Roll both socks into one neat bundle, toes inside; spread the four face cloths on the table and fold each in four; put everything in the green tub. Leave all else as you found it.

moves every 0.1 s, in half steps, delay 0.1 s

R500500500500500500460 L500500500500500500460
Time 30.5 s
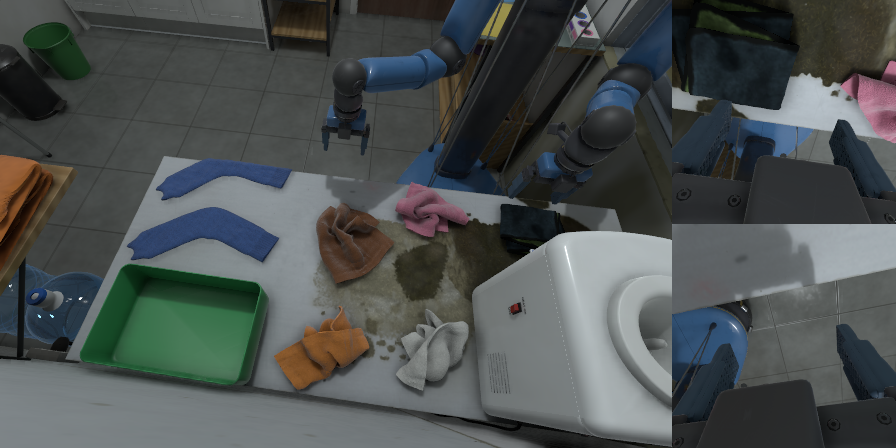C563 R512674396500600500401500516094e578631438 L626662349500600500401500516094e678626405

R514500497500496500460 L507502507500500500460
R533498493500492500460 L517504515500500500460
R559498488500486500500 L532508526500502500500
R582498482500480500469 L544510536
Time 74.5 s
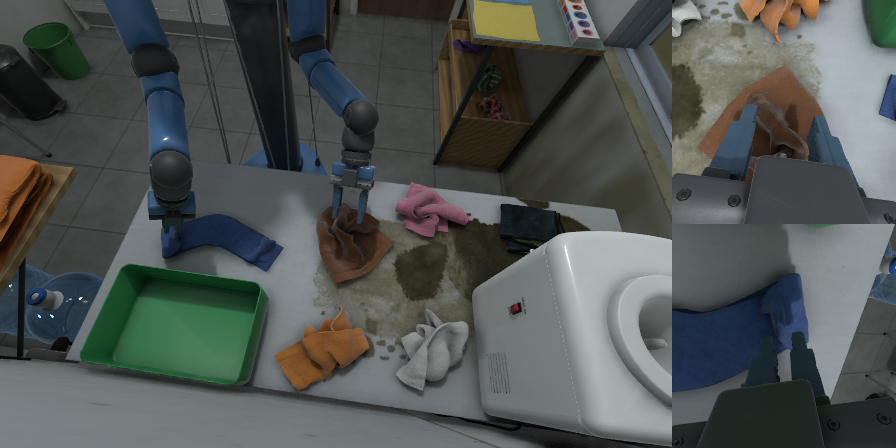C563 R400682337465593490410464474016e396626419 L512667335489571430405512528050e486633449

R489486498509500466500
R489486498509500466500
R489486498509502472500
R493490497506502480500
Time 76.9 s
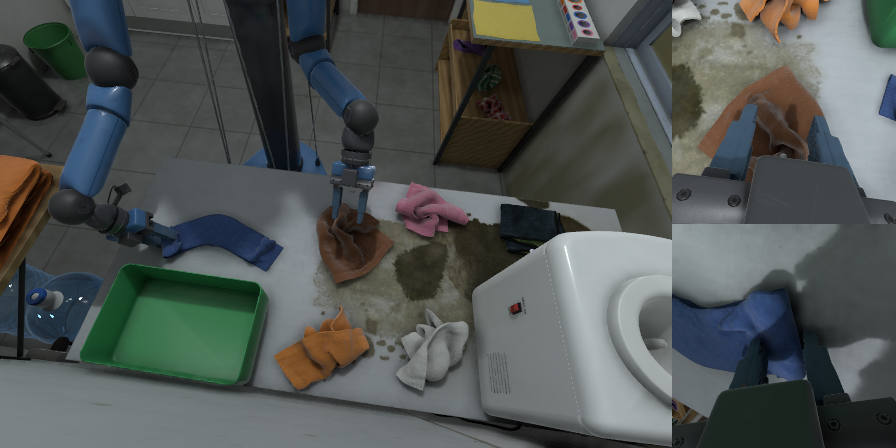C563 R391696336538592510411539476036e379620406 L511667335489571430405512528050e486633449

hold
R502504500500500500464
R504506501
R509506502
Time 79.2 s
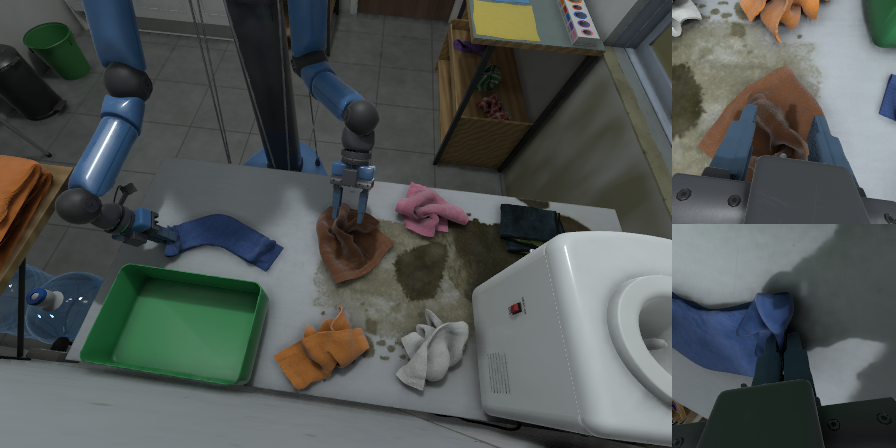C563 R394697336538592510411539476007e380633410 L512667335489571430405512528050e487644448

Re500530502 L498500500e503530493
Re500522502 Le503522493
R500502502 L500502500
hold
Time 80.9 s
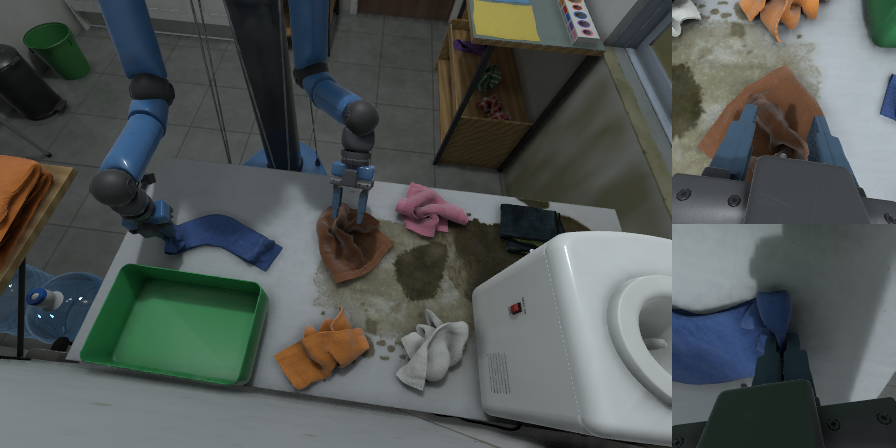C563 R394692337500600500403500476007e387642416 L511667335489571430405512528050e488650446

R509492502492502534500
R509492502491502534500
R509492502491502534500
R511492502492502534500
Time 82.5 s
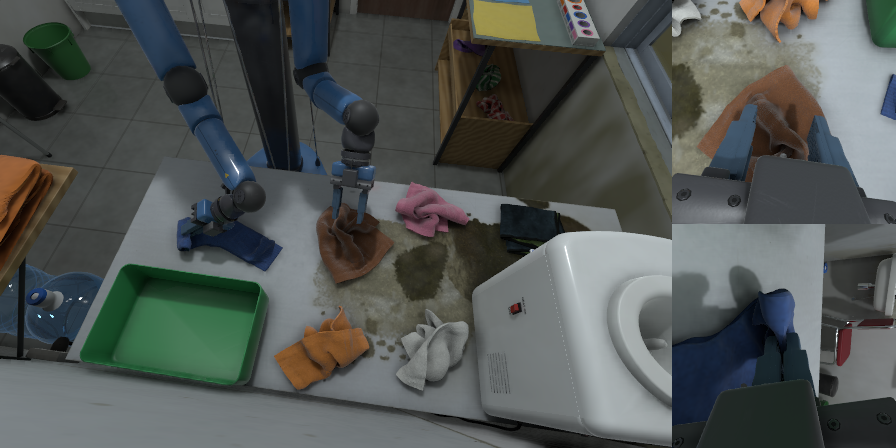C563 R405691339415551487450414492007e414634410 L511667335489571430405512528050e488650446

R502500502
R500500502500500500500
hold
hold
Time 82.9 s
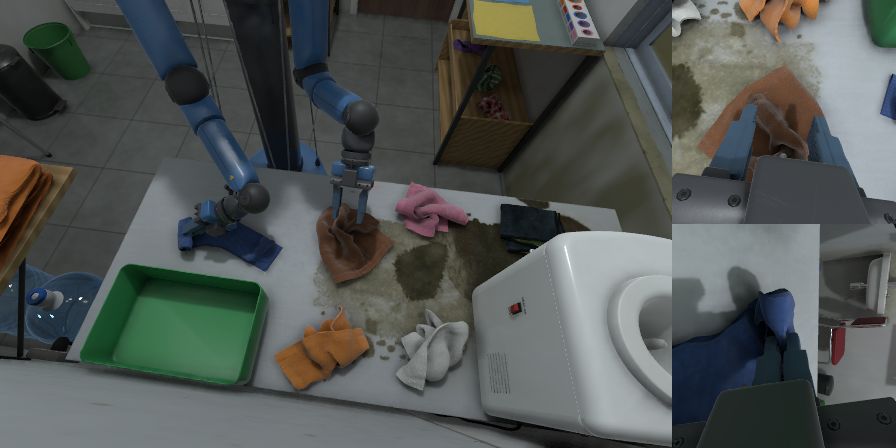C563 R405691339414550487451413492007e414634410 L511667335489571430405512528050e488650446

R504504499501500494512
R506508501502500489500
R504506501
hold
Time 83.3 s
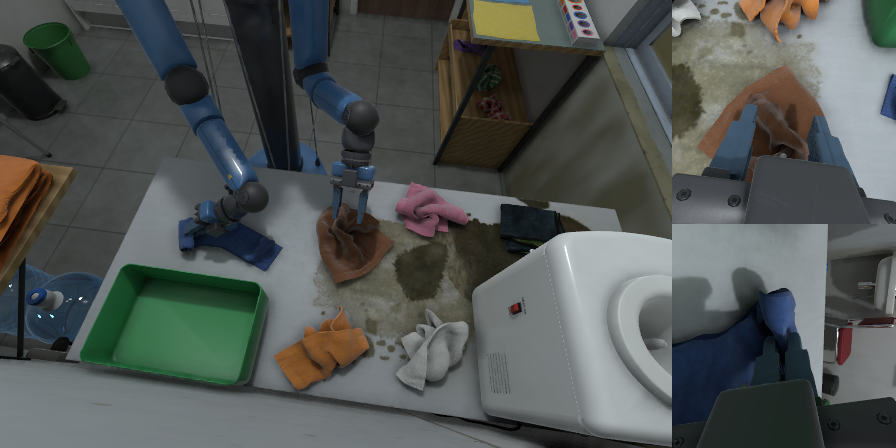C563 R406692339417554487447416492015e414634410 L511667335489571430405512528050e488650446

hold
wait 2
R500500500500500498500
hold
hold
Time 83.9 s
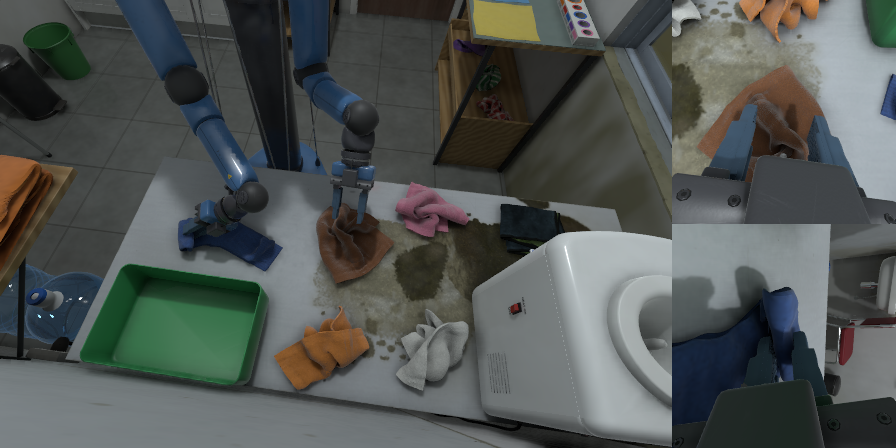C563 R406692339417555487446416492019e414634410 L511667335489571430405512528050e488650446

R504494501502500498500
R511490502501500494500
R519484504502500489500
R522480506503500485500
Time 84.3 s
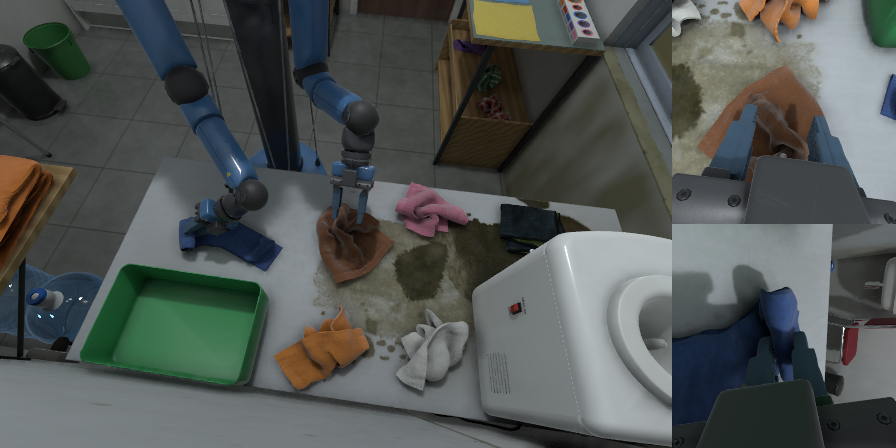C563 R408690340419558487443418491019e413635411 L511667335489571430405512528050e488650446

R515478503502500481500
R506480501504500477500
R498488500505500473500
R496494499506500468500
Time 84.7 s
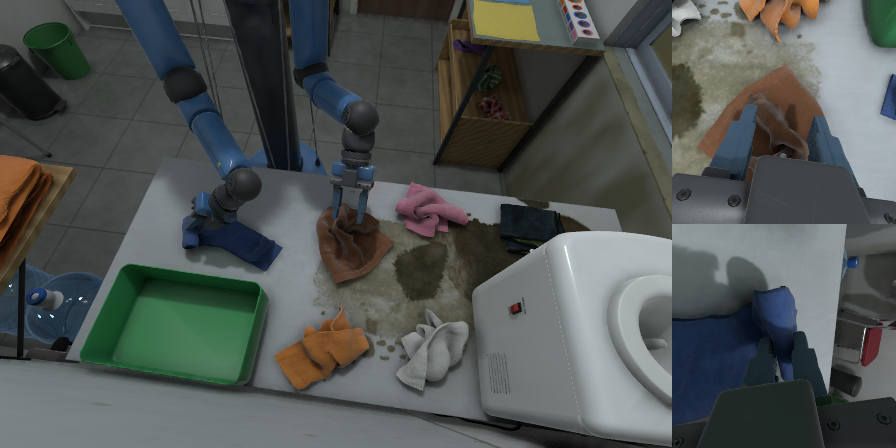C563 R411686340430570489431429489019e411637414 L511667335489571430405512528050e488650446

R492494500506500468500
R491492498506500466500
R489492498506500466500
R489492498506502466500
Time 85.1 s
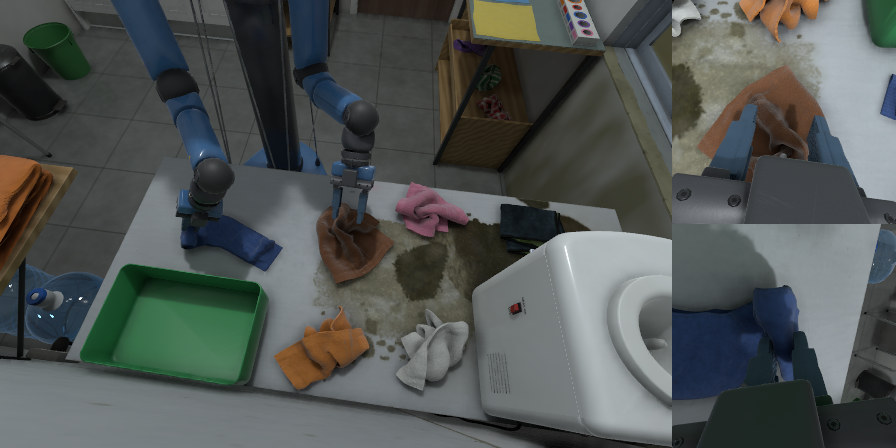C563 R409684340452588492414452486019e403641416 L511667335489571430405512528050e488650446

R489492498506500466500
R487490498506500466500
R487488498506500466500
R489488498506500466500
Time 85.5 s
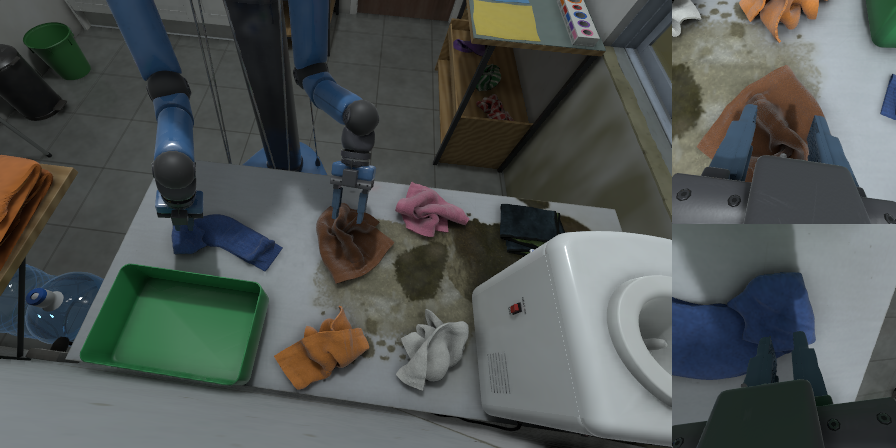C563 R407683339473596496405473485019e398642416 L511667335489571430405512528050e488650446

R489488498506500466500
R490488500506500466500
R490488500506500466500
R489490498506502468500
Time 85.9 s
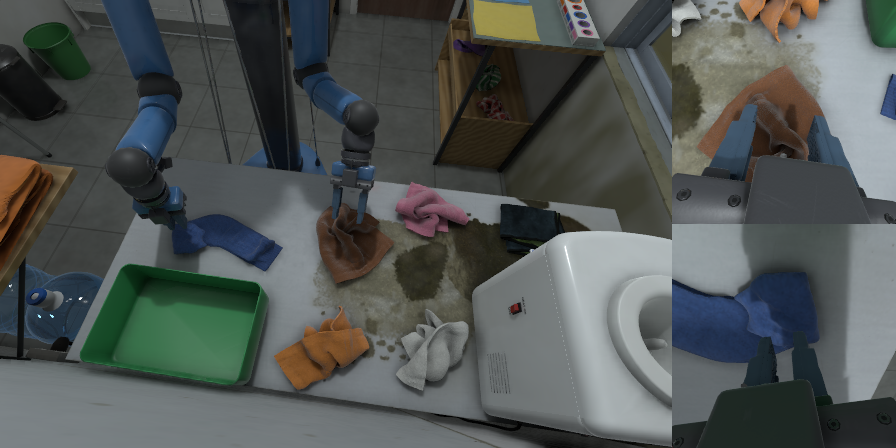C563 R404680339502600500401502484019e391642415 L511667335489571430405512528050e488650446

R491490498505500475500
R494490499502500481500
R496494501500500490500
R498498500
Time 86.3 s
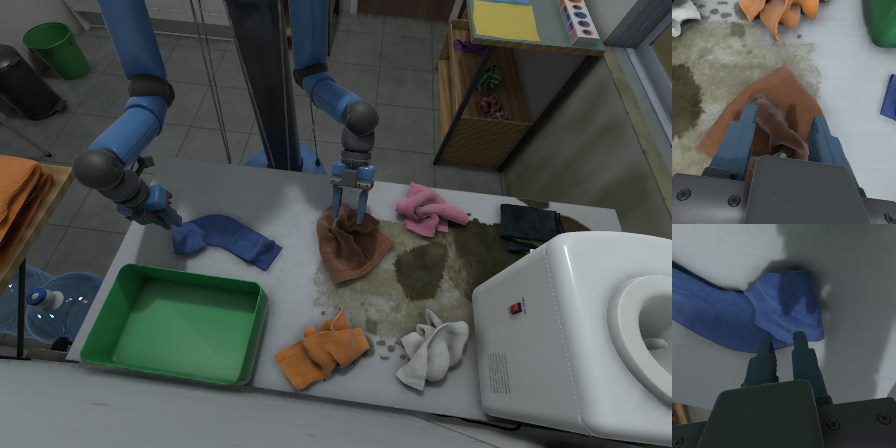C563 R403678339517599502403517485019e388642414 L511667335489571430405512528050e488650446

hold
hold
hold
R506512499501502504540
R510524500500504510540
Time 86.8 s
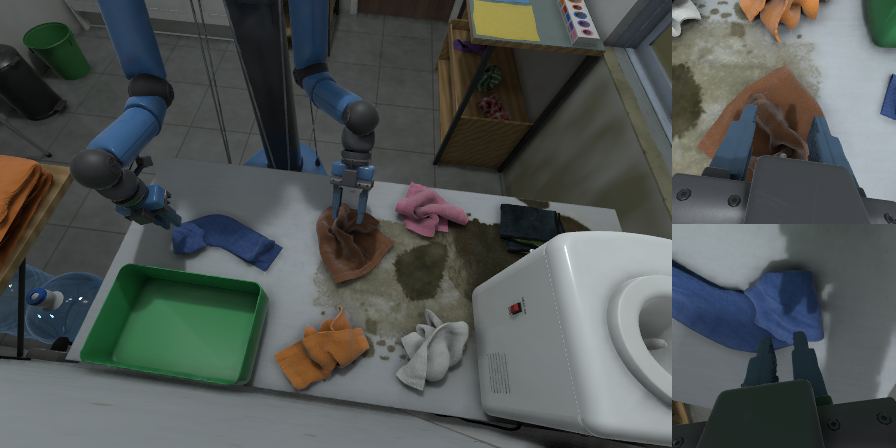C563 R403679339516599502402516485019e388642414 L511667335489571430405512528050e488650446

R516536499497508517540
R520546498498508521540
R516544499498506519540
R510536498496506513540
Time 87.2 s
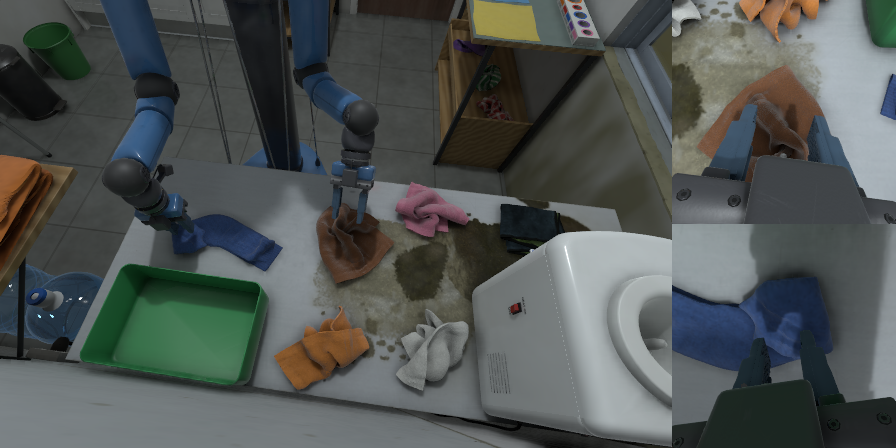C563 R407688338503600501401503490045e392642416 L511667335489571430405512528050e488650446

R506530499497504507532
R502524500499500504500
R500522502
R500522500500500502500
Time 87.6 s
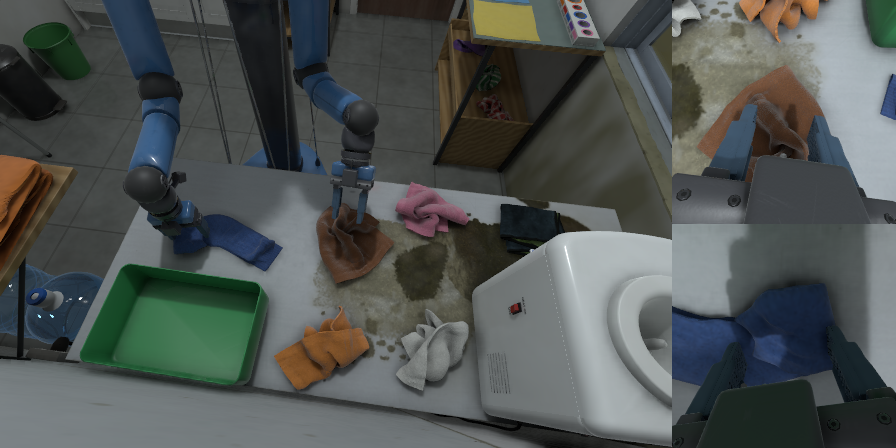C563 R407693338499600500400499491077e393642416 L511667335489571430405512528050e488650446

R500518500
R500510500
R500506500
R500502500
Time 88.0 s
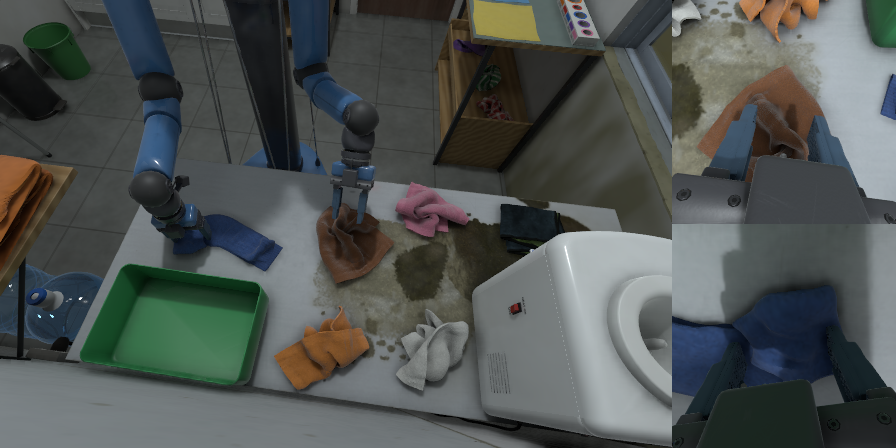C563 R407697338498600500400498492077e393642417 L511667335489571430405512528050e488650446

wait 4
R498502500500500500490
R498502500500500500490
R492502500500500500490
R485502499
R482500500
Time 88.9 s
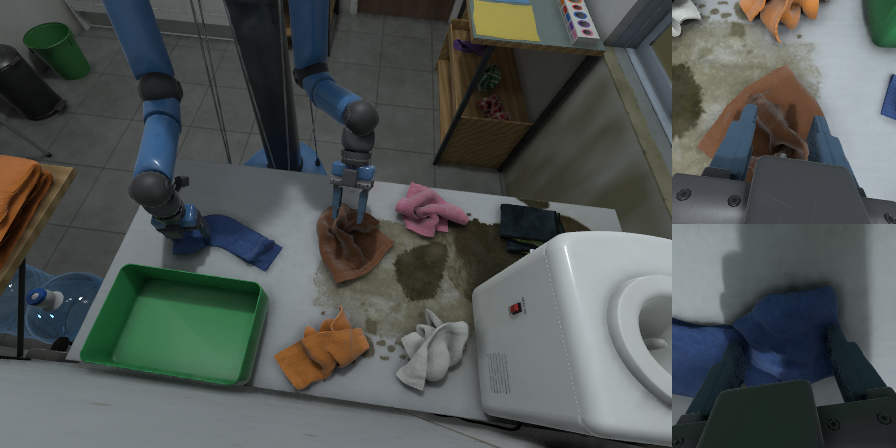C563 R407697338498600500400498492077e392642417 L511667335489571430405512528050e488650446

R480500500500500500490
R479502498500500500490
R479502498500500500490
R481500498500500500490
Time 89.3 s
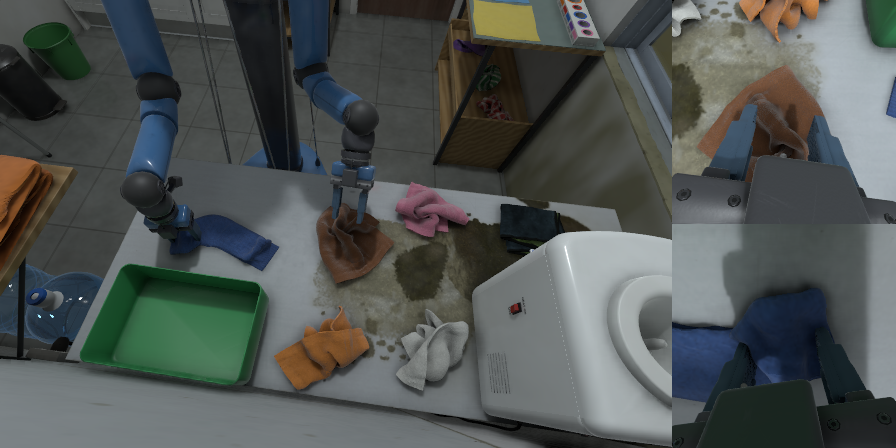C563 R402697338498600500400498492057e391643417 L511667335489571430405512528050e488650446

R485500499500500500490
R492500500500500500490
R496502499500500500490
R500502500500500500490
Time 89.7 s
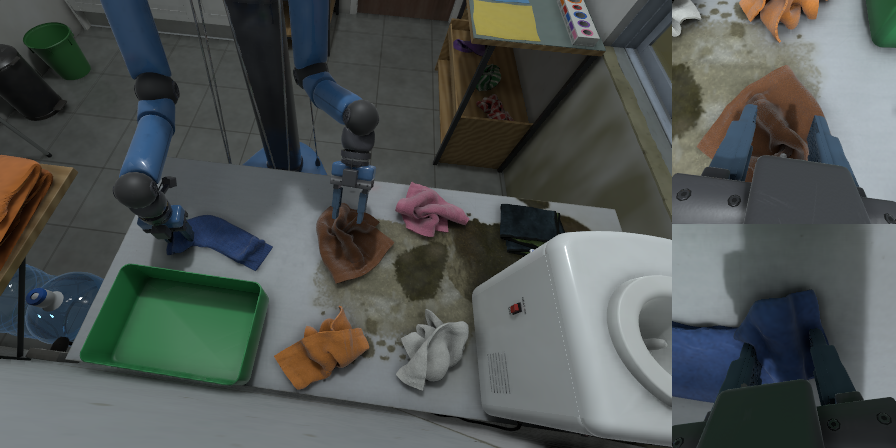C563 R399697338497600500400497492046e390643417 L511667335489571430405512528050e488650446

R502500500500500500490
R500500500500500500490
R500502500500500500490
R500502500500500500490
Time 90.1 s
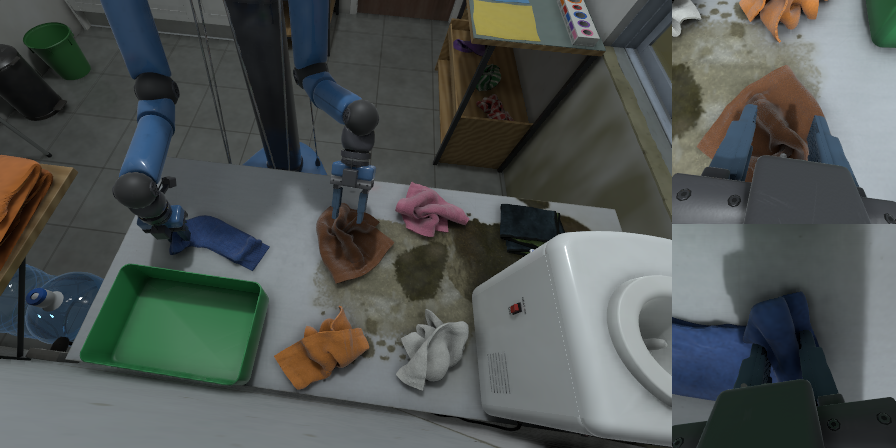C563 R399697337497600500400497492028e390643417 L511667335489571430405512528050e488650446

R502502500500500500490
R502502500500500498491
R500502500500500498491
R500502500500500500494
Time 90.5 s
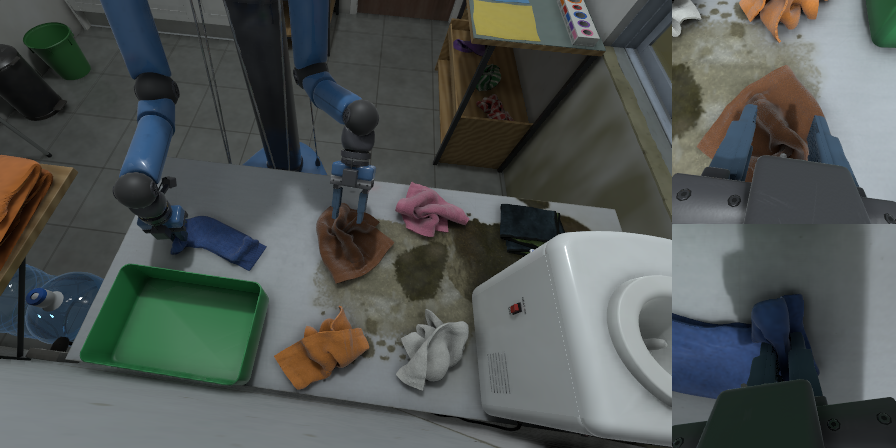C563 R399697337497600500400497492013e390643417 L511667335489571430405512528050e488650446

R500502500500500500494
R500502502500500500494
R500502502500500500494
R500502500500500500495
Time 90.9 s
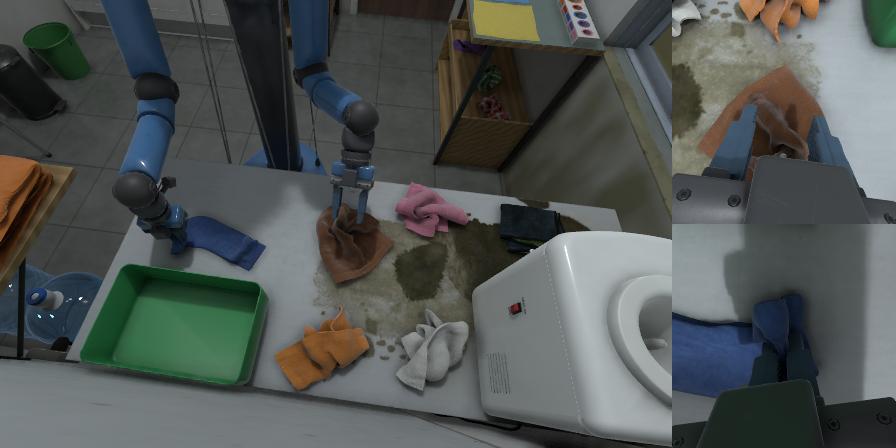C563 R399697337497600500400497492011e390643417 L511667335489571430405512528050e488650446

hold
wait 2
L479504498506502499500
L456510494514502497500
L433518491519504494500
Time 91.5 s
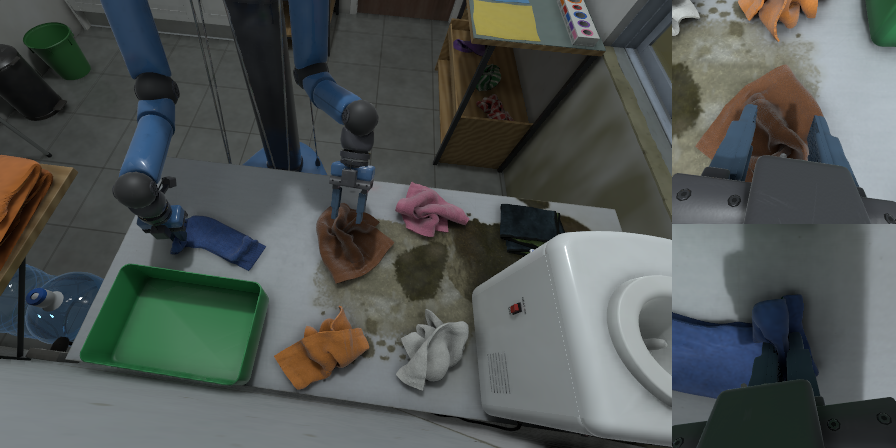C563 R399697337497600500400497492011e390643417 L510667335489572431405512528050e488650446

L416522488525506493500
L408524490529506492500
L408524490529506492500
L406522490527506495500
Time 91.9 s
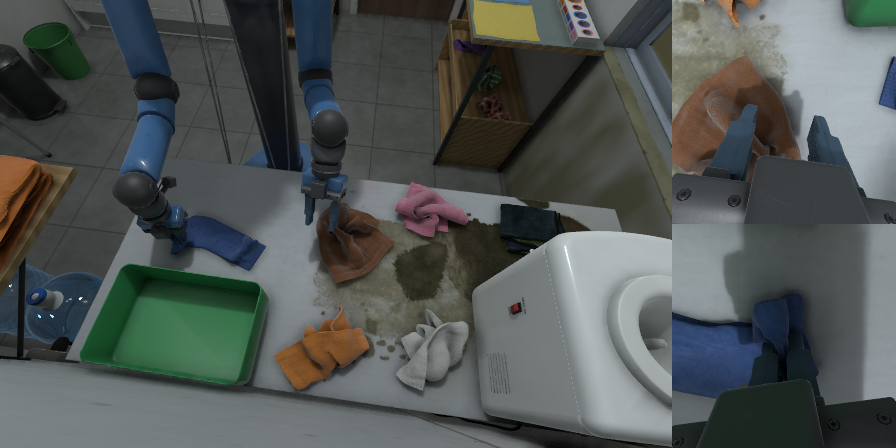C563 R399697337497600499400497492011e390643417 L493672333491584446407512534050e491651439

L406522490527506495500
L408522490529506494500
L408522490531506494500
L413522491531508494500
